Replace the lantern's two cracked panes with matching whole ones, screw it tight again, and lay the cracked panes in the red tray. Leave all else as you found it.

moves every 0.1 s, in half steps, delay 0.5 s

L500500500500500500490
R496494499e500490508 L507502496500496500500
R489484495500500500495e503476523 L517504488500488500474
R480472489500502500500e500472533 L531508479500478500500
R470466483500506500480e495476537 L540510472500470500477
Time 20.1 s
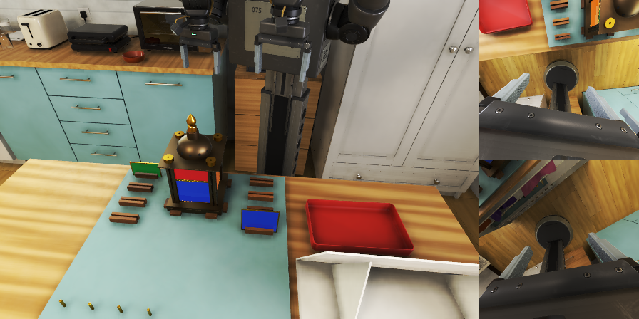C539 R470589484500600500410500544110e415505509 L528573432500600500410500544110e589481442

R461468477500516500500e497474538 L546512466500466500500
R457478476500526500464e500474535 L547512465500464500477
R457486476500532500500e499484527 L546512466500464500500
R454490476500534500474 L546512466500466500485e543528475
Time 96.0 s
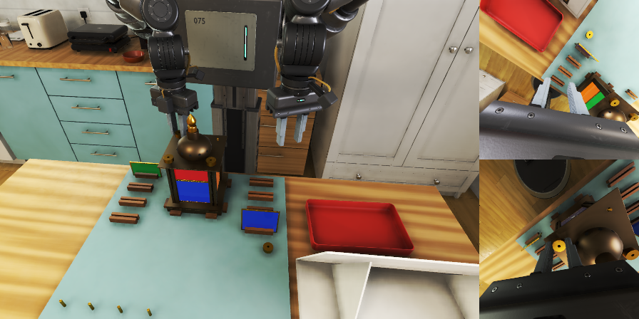C539 R461607413500600500595500470024e412502430 L530594388500600500405500467034e584501411

R501498499499392499500e509486508
R501496499500394500500
R501496499500394500500
R501496499500392500500
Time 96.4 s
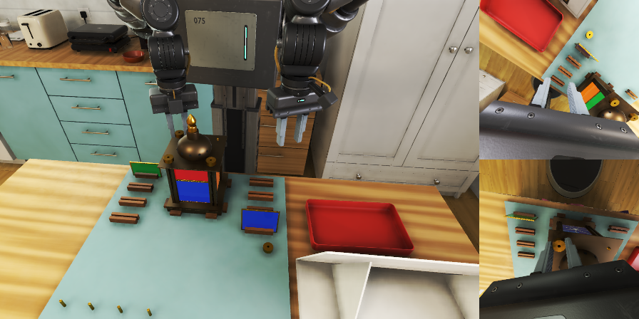C539 R461607413500600500585500553024e414499431 L530594388500600500405500467034e584501411

R501496499500392500500e510486510
R501496499500392500500
R500498500500394500500
R500498500500394500500e509488508
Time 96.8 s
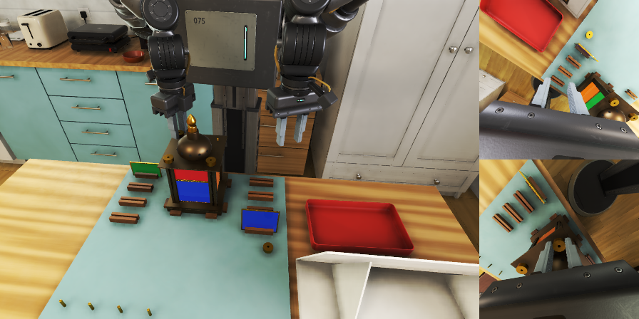C539 R461606413500600500532500595024e416497433 L530594388500600500405500467034e584501411

R500498500500392500500
R500500500500400500500
R500500500500436500500e507494507
R500500500500474500500
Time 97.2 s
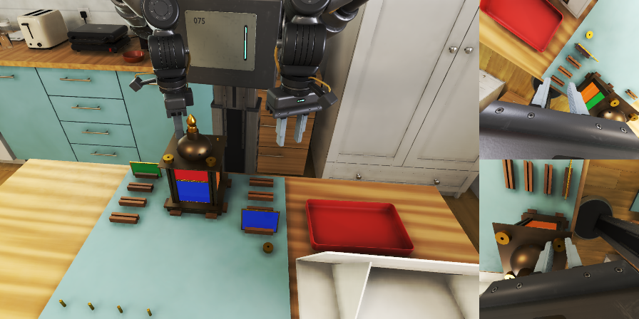C539 R461606413499600500448500585024e418495434 L530594388500600500405500467034e584501411

hold
hold
hold
R500484500 L486500498500502500500
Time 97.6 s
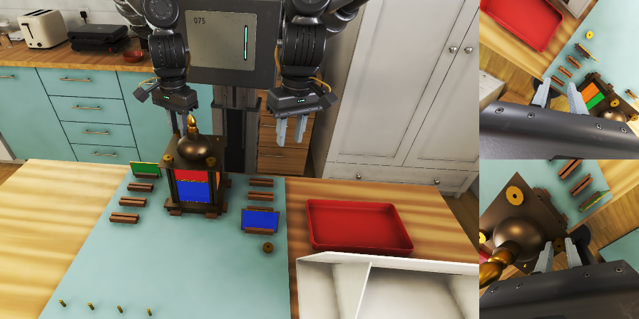C539 R461606413500600500408500539024e420493436 L530594388500600500405500467034e584501411

R496472499500502500500 L467500494500504500500e467492491
R478472488500514500500 L445500492500508500500e447492486
R457484476501526499500 L426500491500510500500e432496482
R444494466501534499500e442518495 L412500486500512500500
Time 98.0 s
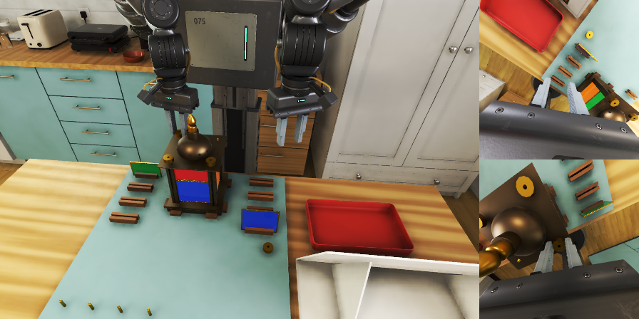C539 R461606413500600500406500534024e420493436 L530594388500600500405500467034e584501411

R438502461500538500500e437528488 L402498482500512500500
R438506461500540500500e437536485 L402500482500512500500
R438506461499540501500e440534488 L403500483500512500500
R442506462499538501500e444540486 L412506488499512501500
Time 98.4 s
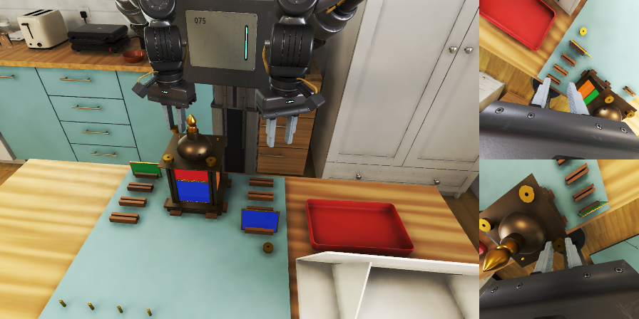C539 R456601409500600500411500545024e416491438 L518594386500600500404500473034e574500408

R444508461499538501500e453538489 L421514497499512501500
R449512458500540500500 L439526506
R453516456500540500500e471534487 L456532511
R458518455500538500500e474544481 L475530512
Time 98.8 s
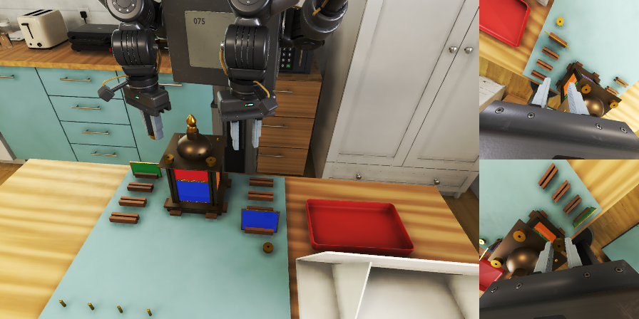C539 R445602402500600500425500566024e402497436 L500594382501600500402501481034e554500405

R463522454499538501500 L488522510
R466526451499540501500 L493514507
R470526450499538501500 L496506504
R476530447500538500500 L500502503
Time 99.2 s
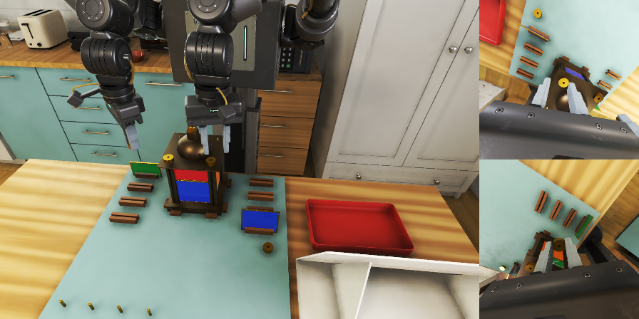C539 R433604393500600500447500585024e394505433 L486599383500600500401500486034e541504404

R479534447500540500500e502556472 L501502501
R480536445499540501500
R480538445499540501500
R481540447499538501500
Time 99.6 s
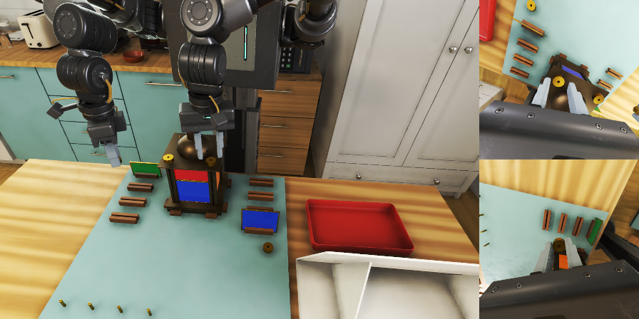C539 R426609383500600500473500596024e392513429 L484602384500600500401500486034e539506403

R484544452497538500500
R489550459497532500500
R491560466500522500500
R494576478500512500500
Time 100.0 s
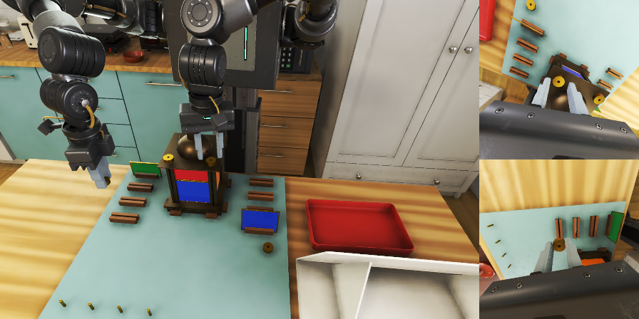C539 R421617372500600501501499600024e394524423 L484603384500600500401500486034e539506402

R497586489e502576486
R500580497
R499564499
R500544500
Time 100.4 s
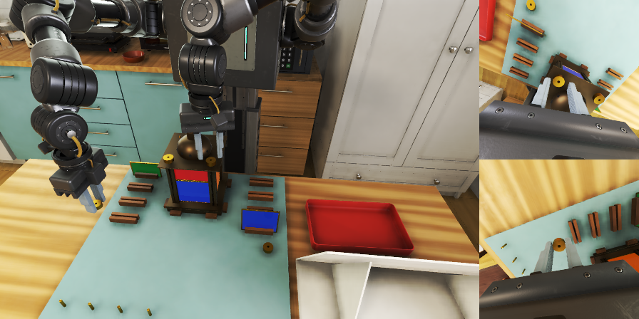C539 R419628363500600501524499597024e399535418 L484603385500600500401500486034e539506402

R501528501499500501514
R501512501500500500510
hold
hold
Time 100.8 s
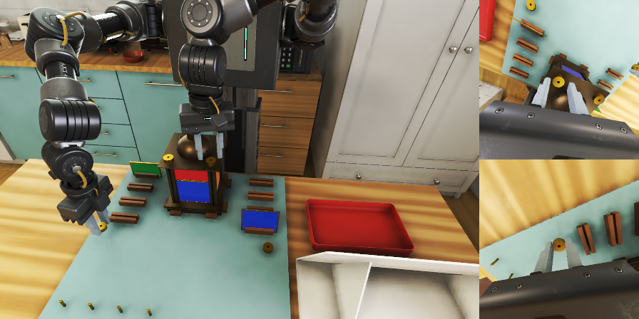C539 R418644361500600500526500597024e400548416 L484603384500600500401500486034e539506402

hold
R500500500
hold
hold
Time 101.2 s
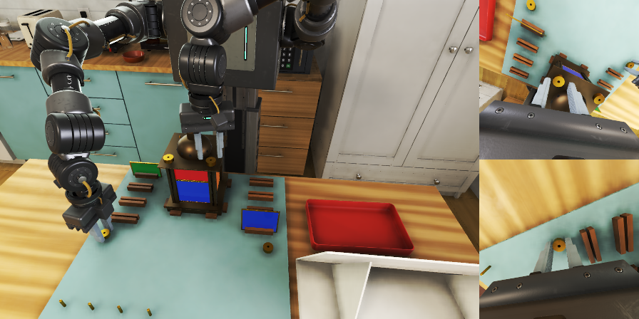C539 R418647362500600500526500597034e401551415 L484603385500600500401500486034e539506402

L501508501
L503516500
L501520499
L501520499
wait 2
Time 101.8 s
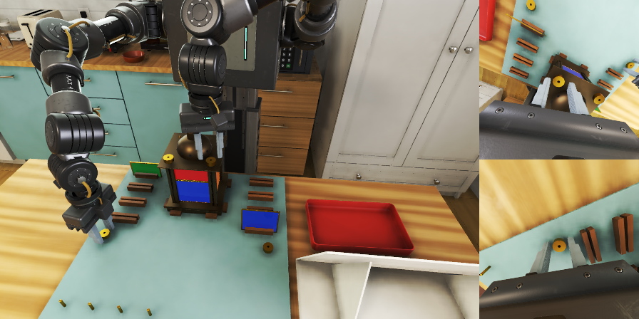C539 R418648362500600500526500597034e401551415 L484603385500600500401500486034e539507402

hold
L500500500500502500481
hold
hold
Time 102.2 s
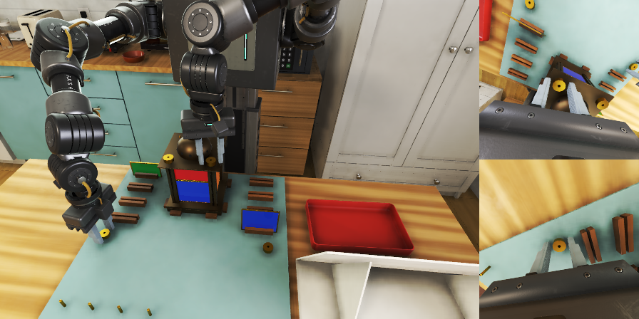C539 R418648361500600501526500597034e401551415 L485607384500600500401500486034e539509401

hold
hold
hold
hold
hold
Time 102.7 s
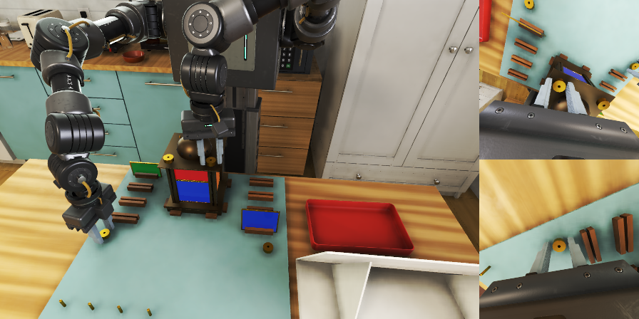C539 R418648362500600500526500597034e401551415 L485607384500600500401500487023e539509401

R500484500 L500500500500454500500
R500462500 L500500500500410500500
R500436500 L500500500500390500500
R501418501 L500500500500388500490
R500404508 L500500500500388500500
R499402518500502500500 L500500500500390500500
R498414531500514500500 L500500500500388500500e508516491
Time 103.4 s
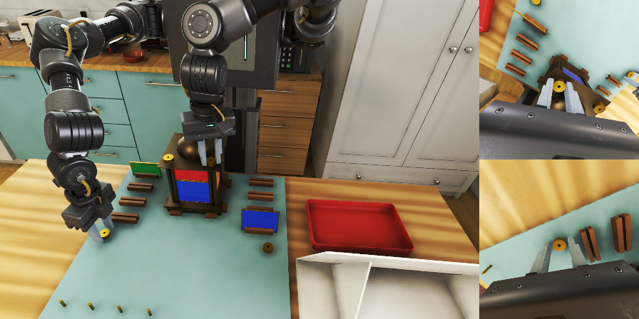C539 R418644362500600500526500597034e400549416 L485607384500600500410500457023e540511400

R496434543500526500500 L500500500500388500500
R495450555500532500500 L499500499500388500500
R495456564500536500500e450460535 L499500499500388500500e501502499
R495460569501538499500e453456538 L499500499500388500500
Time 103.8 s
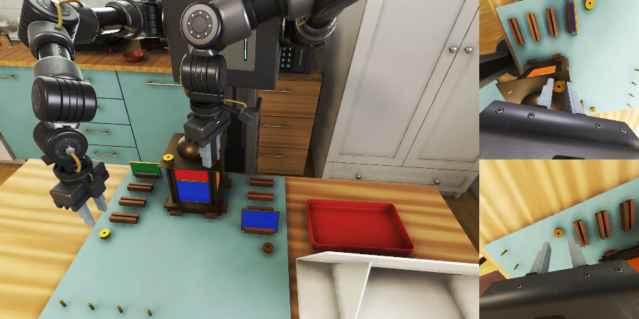C539 R418625363500600500526500596034e397535419 L485607384500600500468500405022e542516397

R496462571501538499500e456460538 L499500499500390500500e500502500
R495464572503538500500e460458542 L499500499500388500500e499496501
R495464572503538500500e466458542 L500500497500390500500
R494462574503538500500 L500500497500388500500e499498501
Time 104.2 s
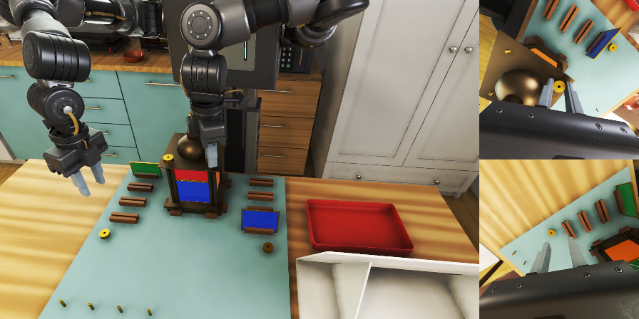C539 R417612376500600499549501587034e387526425 L485607385500600500556500417022e543518396

R496462571501538499500e466464545 L500500497500390500500e499496501
R495462572501538499500e470458549 L500500497500388500500e499498501
R495466567500536500500e474464545 L500500497499388499500e497496503
R496472557503530500500 L501500499500388500500
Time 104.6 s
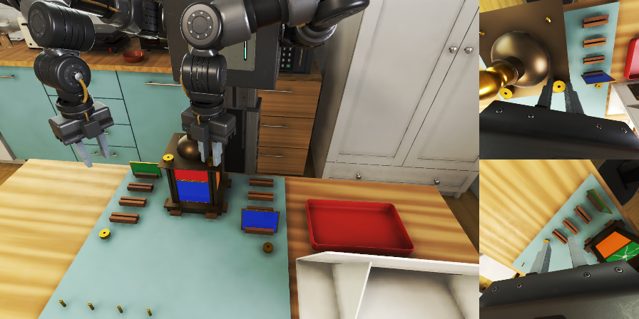C539 R416604391500600499571501570034e378517434 L485607385500600500598500483022e543518396

R497478541503522500500 L501500499501390499500e499498501
R499490521503512500500 L501500499501390499500e497494503
R502496507 L501500499500390500500
L501500499500388500500e499498501
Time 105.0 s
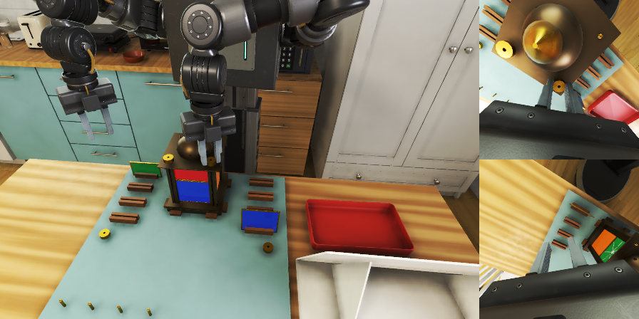C539 R415597404500600499586501552034e371510444 L485607385499600500586500552022e543518396

R501500499500500500500 L501500499501388499500
L501500499501386499500e497494503
L503500500501390499500e497492503
L503500500500388500500
